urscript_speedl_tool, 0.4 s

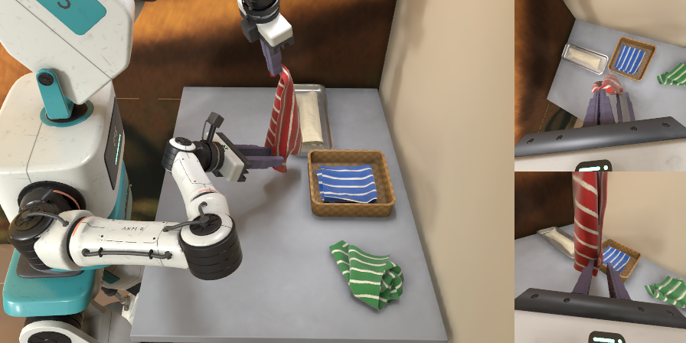R 37 789 890, 76 44 49, 54 0 -84, 30. L 38 576 942, 16 93 34, 51 22 -83, 2. Base. Camera 938, 0 68 73, 100 0 0

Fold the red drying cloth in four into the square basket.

speedl(in_tool([0.000, 0.000, 0.000, 0.00, 0.00, 0.00]), a=5) # right
rq_move(228) # right
speedl(in_tool([0.000, 0.000, 0.000, 0.00, 0.00, 0.00]), a=5) # left
rq_move(249) # left
set_base([0.000, 0.000, 0.000])
